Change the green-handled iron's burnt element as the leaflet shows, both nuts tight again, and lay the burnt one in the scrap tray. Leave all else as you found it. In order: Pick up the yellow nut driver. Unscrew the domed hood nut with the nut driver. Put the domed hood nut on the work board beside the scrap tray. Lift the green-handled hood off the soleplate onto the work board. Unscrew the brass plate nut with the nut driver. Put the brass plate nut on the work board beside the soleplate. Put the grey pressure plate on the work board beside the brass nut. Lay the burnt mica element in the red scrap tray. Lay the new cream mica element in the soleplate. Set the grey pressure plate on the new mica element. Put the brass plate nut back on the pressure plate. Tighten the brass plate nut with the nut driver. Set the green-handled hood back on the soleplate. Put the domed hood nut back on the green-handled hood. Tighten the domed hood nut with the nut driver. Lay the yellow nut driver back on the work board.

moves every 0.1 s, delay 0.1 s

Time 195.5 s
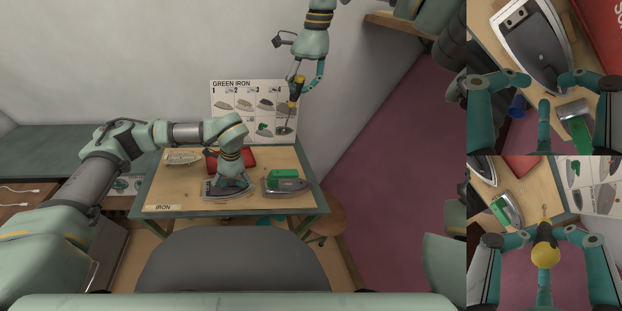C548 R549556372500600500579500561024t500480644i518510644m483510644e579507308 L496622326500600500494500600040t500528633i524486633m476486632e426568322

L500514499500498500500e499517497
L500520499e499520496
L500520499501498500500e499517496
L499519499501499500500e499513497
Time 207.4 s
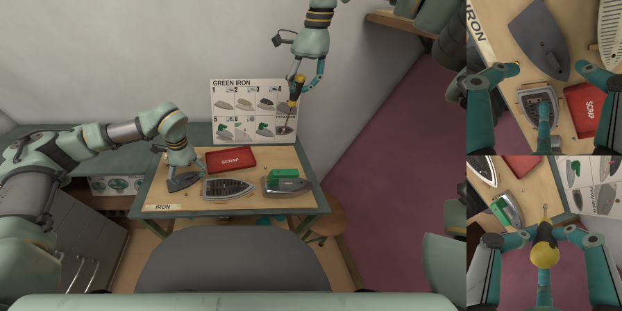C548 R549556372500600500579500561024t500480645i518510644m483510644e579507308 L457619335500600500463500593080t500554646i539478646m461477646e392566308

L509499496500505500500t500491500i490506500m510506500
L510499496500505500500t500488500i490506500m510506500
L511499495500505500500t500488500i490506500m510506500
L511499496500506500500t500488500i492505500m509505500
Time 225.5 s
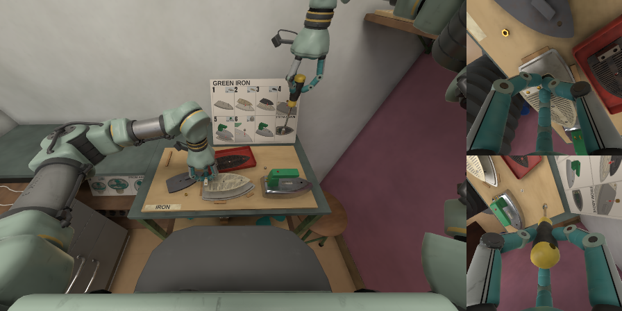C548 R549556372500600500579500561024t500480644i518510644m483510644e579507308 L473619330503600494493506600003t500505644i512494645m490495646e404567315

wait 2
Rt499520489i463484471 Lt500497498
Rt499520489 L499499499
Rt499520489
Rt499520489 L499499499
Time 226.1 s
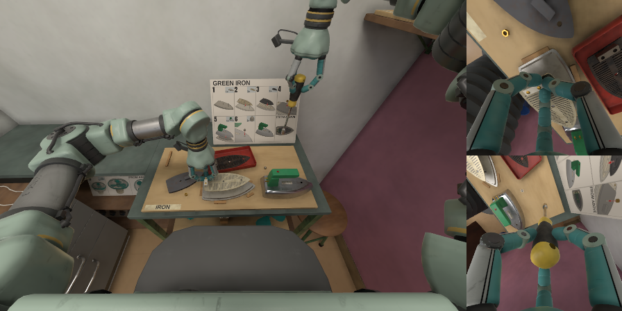C548 R549556372500600500579500561024t500480644i518510644m483510644e579507308 L473619330504600494493506600004t500505644i512494645m490495646e404567315

Rt499520489 Li476504486
Rt499520489
Rt499520489
Rt499520489 L500499499
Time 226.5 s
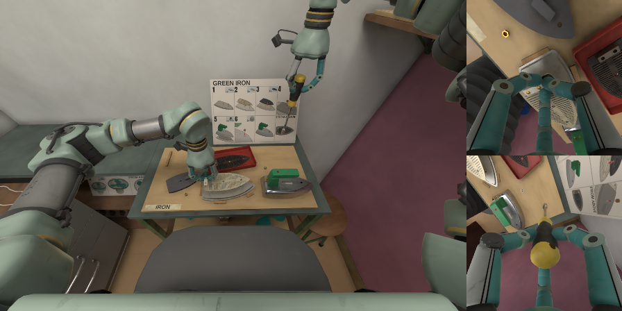C548 R549556372500600500579500561024t500480644i518510644m483510644e579507308 L473619331504600494493506600004t500505644i512494645m490495646e404567315

Rt499520489 L500501502499501499500t500498499
Rt499520489 L500504504499502498500
Rt499520489 L500504503
Rt499520489
Rt499520489
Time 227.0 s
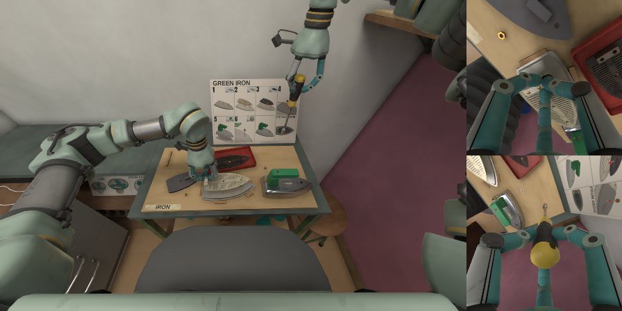C548 R549556372500600500579500561024t500480644i518510644m483510644e579507308 L473620332505600493495508600004t500505644i512494645m490495646e403568315

Rt499520489
Rt499520489
Rt499520489i463485471
Rt499520489 L500501499500501500500
Rt499520489 L500503499500502500500
Rt499520489 L500504498
Rt499520489 L500504498
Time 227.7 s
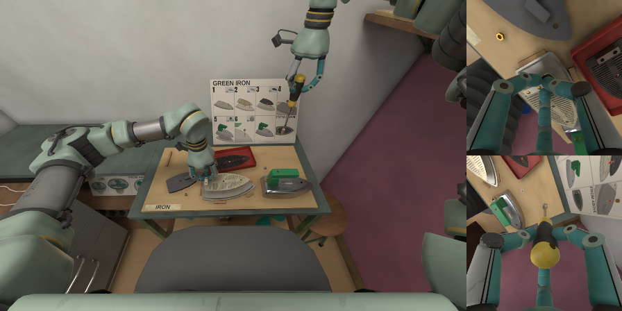C548 R549556372500600500579500561024t500480644i518510644m483510644e579507308 L473621332505600493496508600004t500505644i512494645m490495646e404568315

Rt499520489 L500504498
Rt499520489 L500504499
Rt499520489 L500503499
Rt499520489 Lt500498499
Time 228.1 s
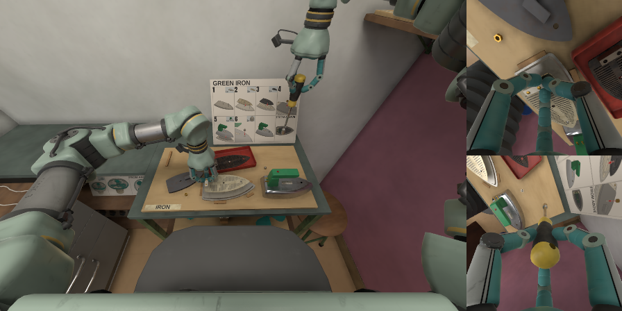C548 R549556372500600500579500561024t500480644i518510644m483510644e579507308 L473623332505600493497508600004t500505644i512494645m490495646e404569314

Rt499520489
Rt499520489
Rt499520489
Rt499520489
Rt499520489 L500501499
Rt499520489 L499503499
Rt499520489 L499505499
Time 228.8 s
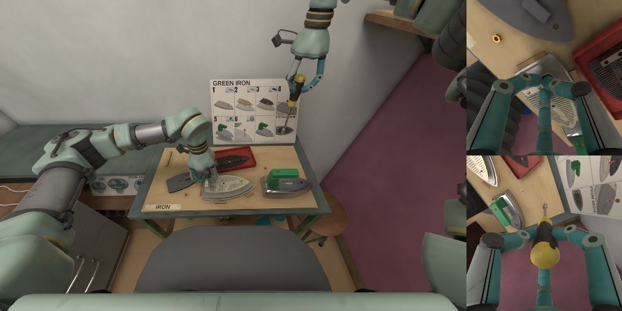C548 R549556372500600500579500561024t500480644i518510644m483510644e579507308 L473624332505600493497508600004t500505644i512494645m490495646e404570314

Rt499520489 L499505499
Rt499520489 L500505499t500499500
Rt499520489 L500505498
Rt499520489 L500506498m525504485
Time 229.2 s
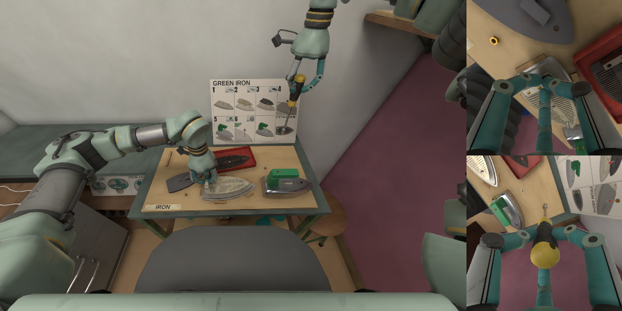C548 R549556372500600500579500561024t500480644i518510644m483510644e579507308 L473626332505600493497508600004t500505645i512494645m490495646e403571314

Rt499520489 L500506498
Rt499520489 L500505499
Rt499520489 L500504499
Rt499520489 L500503499
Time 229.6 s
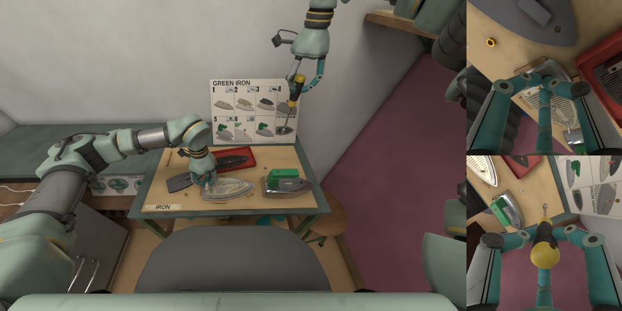C548 R549556372500600500579500561024t500480644i518510644m483510644e579507308 L473629332505600493497508600004t500505645i512494645m490495646e404573314

Rt499520489 L500503499
Rt499520489 L500502499
Rt499520489
Rt499520489
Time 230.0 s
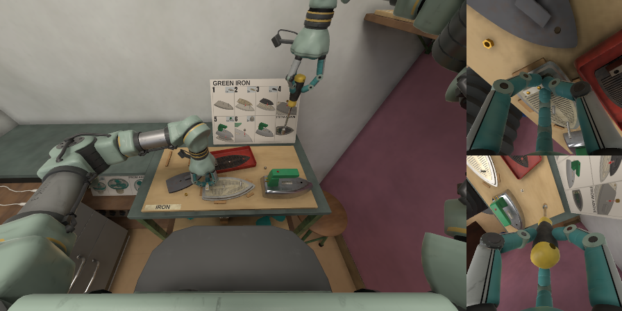C548 R549556372500600500579500561024t500480644i518510644m483510644e579507308 L473630332505600493497508600004t500505645i512494645m490495646e404574313

Rt499520489 Lt500499499
Rt499520489
Rt499520489
Rt499520489 Li483505491m518504491
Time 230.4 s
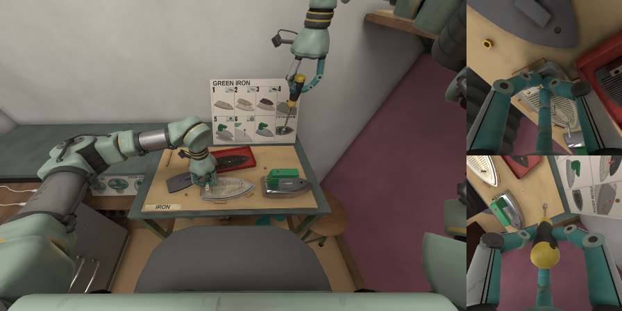C548 R549556372500600500579500561024t500480644i518510644m483510644e579507308 L473630332505600493497507600005t500506645i512494646m489496646e404574313

Rt499520489 Lt500499500i495501498m506501498
Rt499520489 Lt500501500i501499500m499499500
Rt499520489 Lt500502500i502498500m498498500
Rt499520489 Lt500504500i502498500m498498500
Rt499520489 Lt500506501i503497500m497497500
Rt499520489 Lt500514501i507495500m493494500
Rt499520489 Lt500516502i505496500m492493500
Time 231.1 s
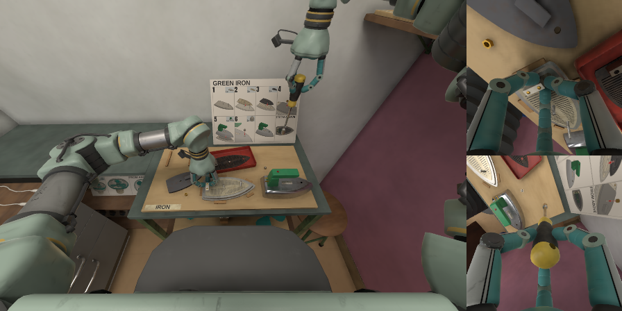C548 R549556372500600500579500561024t500480644i518510644m483510644e579507308 L473630332505600493497508600012t500509644i515492646m486493646e404574313

Rt499520489 Lt500516503i502499501m496497501
Rt499520489 Lt500512503m499499501
Rt499520489 Lt500505502
Rt499520489 Lt500497500m501501500
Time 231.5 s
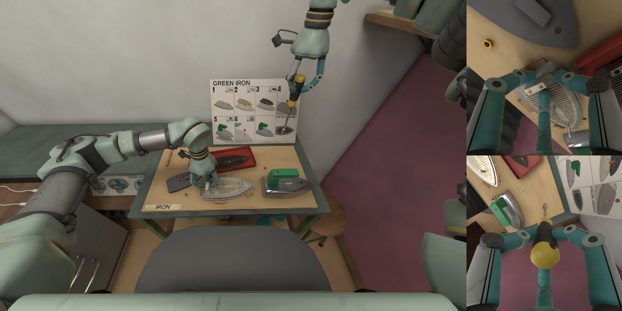C548 R549556372500600500579500561024t500480644i518510644m483510644e579507308 L473630332505600493497508600031t500527647i519489646m481489647e404574313

Rt499520489 Lt500495500m501501500
Rt499520489 Lt500495500
Rt499520489 L500498499t500497499i497501499m503502499
Rt499520489 L500491498502500501500t500494497i492504497m507504497
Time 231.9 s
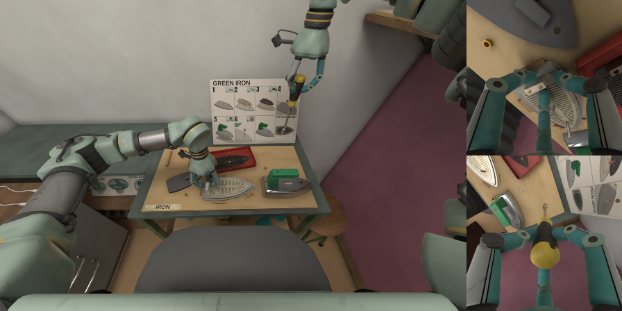C548 R549556372500600500579500561024t500480644i518510644m483510644e579507308 L473630332505600493497507600028t500523647i518490647m482489647e404574313

Rt499520489 L500482498503500502500t500498499i500499500m499500500
Rt499520489 L501473498505500503500i502499501m498499501
Rt499520489 L501470498505500503500
Rt499520489 L501474498504500502500t500501501
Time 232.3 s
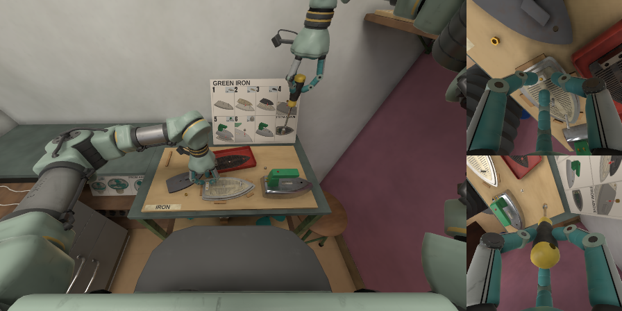C548 R549556372500600500579500561024t500480644i518510644m483510644e579507308 L473624332502600497497503600024t500520646i517490646m483490646e404570314

Rt499520489m539485470 L500481499503500502500
Rt499520489 L499489499
Rt499520490m538485471
Rt499519490
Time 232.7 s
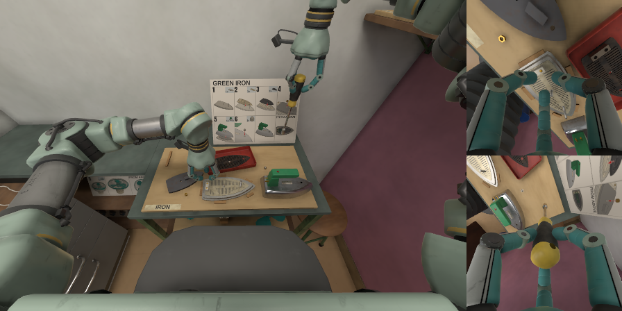C548 R549556372500600500579500561024t500480644i518510644m483510644e579507308 L473618332500600501497499600025t500521647i518490647m482490647e405564316

Rt499519490
Rt499519490
Rt499519490 Lt500501500i501499500m499499500
Rt499519490 Lt500511503i510494503m491494503
Rt499519490 Lt500529506i527484506m473484506
Rt499519490 Lt500548503i543475503m457475503
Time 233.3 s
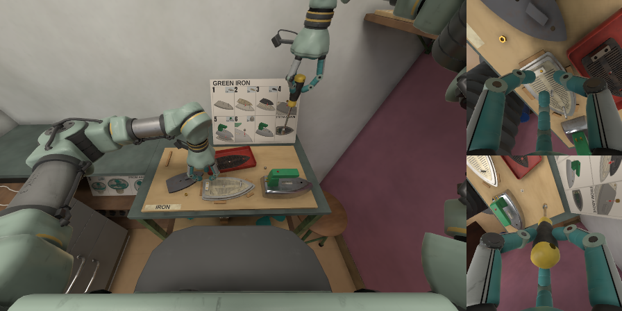C548 R549556372500600500579500561024t500480644i518510644m483510644e579507308 L473618332500600500497500600037t500527649i523487648m478487648e404564316

Rt499519490 Lt500546498i543475497m457475497
Rt499519490 Lt500531495m471483494
Rt499519490 Lt500517495i514492495
Rt499519490
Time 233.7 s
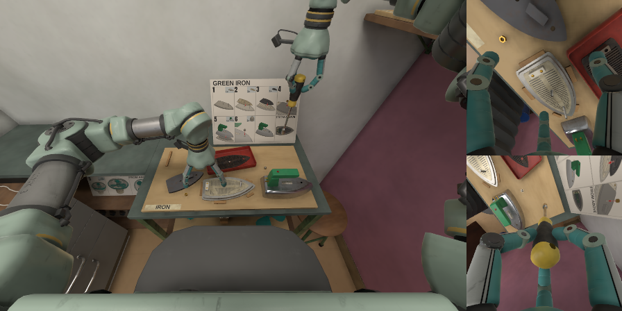C548 R549556372500600500579500561024t500480644i518510644m483510644e579507308 L473618332500600500497500600141t500578649i568461648m432461648e404564316

Rt499519490 Lm498499499
Rt499519490 Lt500494499i497502499m503502499
Rt499519490 L499498499500499500500t500487500i490506500m510506500
Rt499519490 L497498500500498500500t500487500i490506500
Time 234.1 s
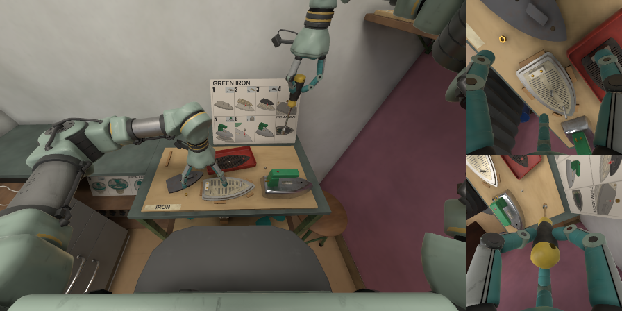C548 R549556372500600500579500561024t500480644i518510644m483510644e579507308 L473618332500600500497500600142t500579647i568461647m432461647e404564316

Rt499519490 L495498500500497500500t500490500i491506500m509506500
Rt499519490 L494499500500496500500t500494500i491505500m509505500
Rt499519490 L494499500500496500500t500495500i491505500m509505500
Rt499519490 L493499500500496500500t500495500i491505500m509505500
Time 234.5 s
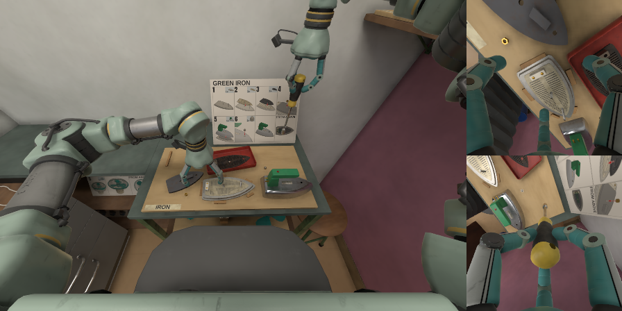C548 R549556372500600500579500561024t500480644i518510644m483510644e579507308 L471618332500600500493500600114t500566647i555468647m445468647e403564315

Rt499519490i463485472 L492499501500495500500t500494500i491505500m509505500
Rt499519490 L491499501500495500500t500493500i491505500m509505500
Rt499519490 L490499501500494500500t500492500i490506500m509506500
Rt499519490 L489498501500494500500t500492500i490506497m510506498
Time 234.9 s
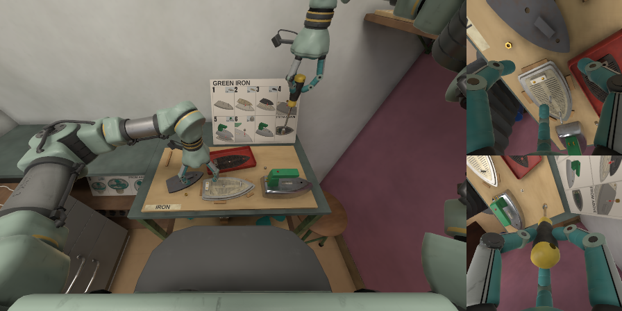C548 R549556372500600500579500561024t500480644i518510644m483510644e579507308 L468618333500600500487500599092t500558647i545474647m455474647e401564314

Rt499519490 L488498501500493500500t500492500i490506493m510506494
Rt499519490 L487499501500493500500t500492499i490506488m510506489
Rt499519490 L486499502500492500500t500491499i490506489m510506488
Rt499519490 L486499502500492500500t500488492i492505492m509505491
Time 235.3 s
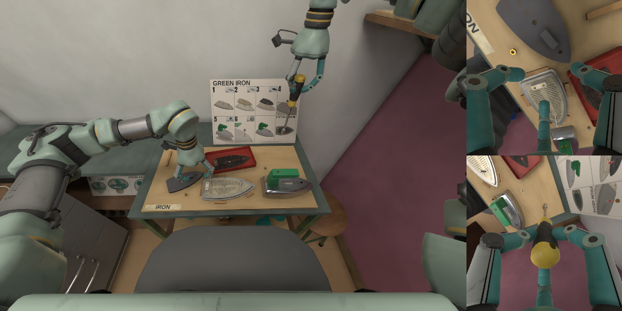C548 R549556372500600500579500561024t500480644i518510644m483510644e579507308 L464618334500600500478500598064t500548646i531482638m468482639e397564312

Rt499519490 L485499502500491500500t500488490i496502497m503502496
Rt499519490 L486499501500492500500t500488488i497501499m503501499
Rt499519490 L486499502500492500500t500491494i498501499m502501499
Rt499519490 L487499502500492500500t500493500i490506495m510506495
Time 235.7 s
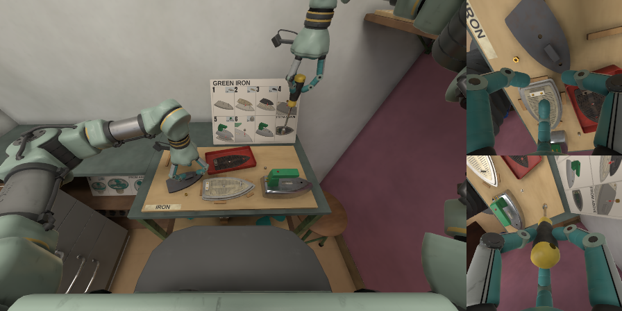C548 R549556372500600500579500561024t500480644i518510644m483510644e579507308 L458618335500600500467500595045t500532635i525485633m474485633e393565309

Rt499519490 L488499502500493500500t500505504i499500500m501501500
Rt499519490 L489500501500493501500t500502499i502499501
Rt499519490 L491503500500495501500t500499496
Rt499519490 L493505500500496500500t500495496
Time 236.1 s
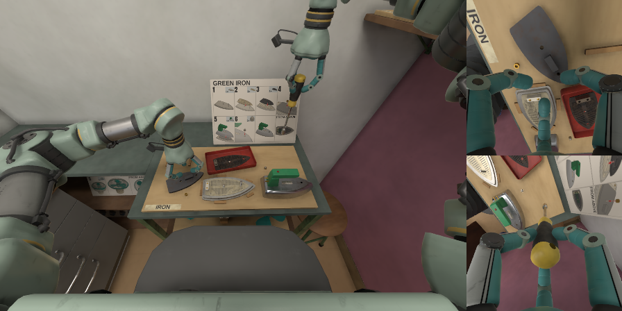C548 R549556372500600500579500561024t500480644i518510644m483510644e579507308 L454618336500600500459500591041t500532636i523487632m477487632e390565307

Rt499519490 L495507500500497500500t500494497i491505496m508505496
Rt499519490 L497507500t500488493i483510489m517509489
Rt499519490 L499507499t500501500i502499501m498499501
Rt499519490 L500507499t500504502
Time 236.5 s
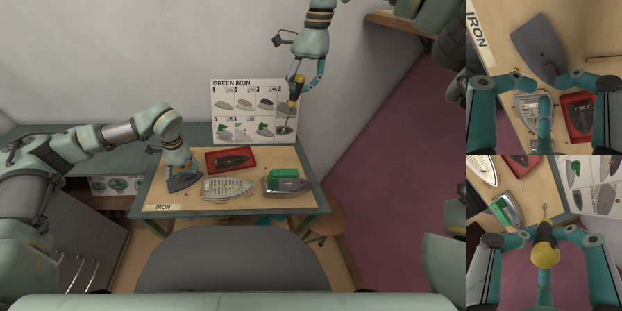C548 R549556372500600500579500561024t500480644i518510644m483510644e579507308 L452621336500600499456501590020t500522629i513492626m487492627e389567306

Rt499519490 L501505499
Rt499519490 L501504499m495497502
Rt499519490 L501503499
Rt499519490 L500502498
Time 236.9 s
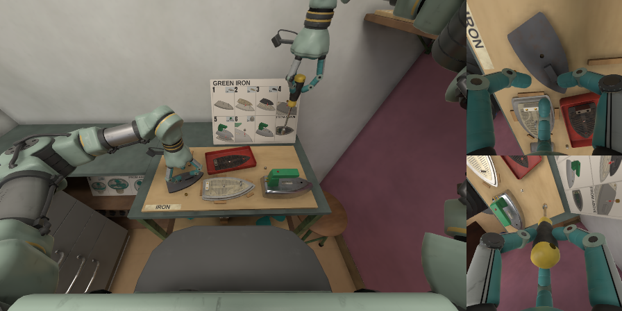C548 R549556372500600500579500561024t500480644i518510644m483510644e579507308 L452624336500600500456500590040t500528633i524486633m476487633e389568306

Rt499519490
Rt499519490
Rt499519490
Rt499519490
Rt499519490
Rt499519490 L501501499
Rt499519490 L501507500
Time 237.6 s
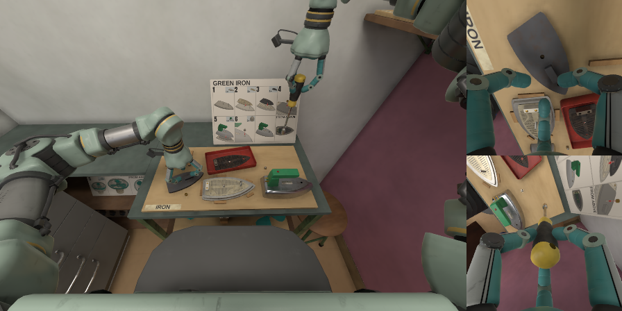C548 R549556372500600500579500561024t500480644i518510644m483510644e579507308 L452624336500600500456500590041t500528633i524486633m476486633e389569305

Rt499519490 L501514500501500500500
Rt499519490m538484470 L500519500
Rt499519490 L500521500
Rt499519490 L500519499
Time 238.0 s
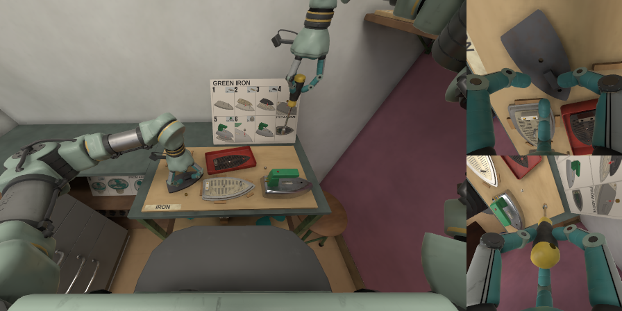C548 R549556372500600500579500561024t500480644i518510644m483510644e579507308 L452630337500600500456500590041t500528633i524486633m476486633e389571305

Rt499519490 L500515499
Rt499519490 L500508499
Rt499519490
Rt499519490
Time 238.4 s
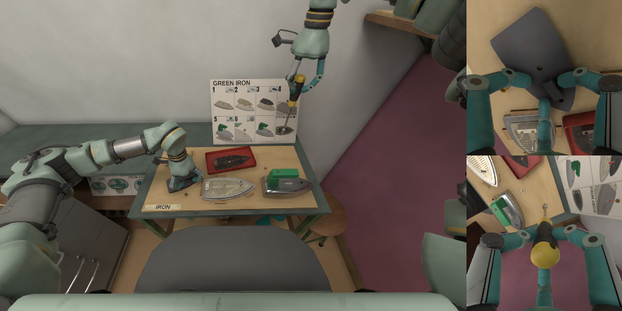C548 R549556372500600500579500561024t500480644i518510644m483510644e579507308 L452635337500600500456500590041t500528633i524486633m476486633e390575304

Rt499519490 Lt500494500i496503500m504502500
Rt499519490
Rt499519490i463486472 Lt500495500i496502500m504503500
Rt499519490 Lt500497500i496502500m504503500
Rt499519490 Lt500502500i496502500m504503500
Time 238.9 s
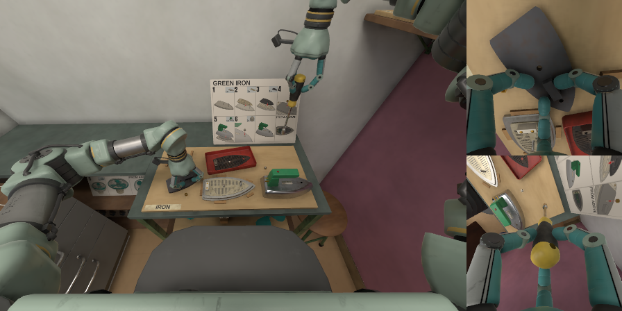C548 R549556372500600500579500561024t500480644i518510644m483510644e579507308 L452635337500600500456500590031t500523633i521488632m480489633e390575304

Rt499519490m538485471 Li496502500m504502500
Rt499519490 Li496502500m505502500
Rt499519490 Li496502500m505502500
Rt499519490 Li496502500m504502500
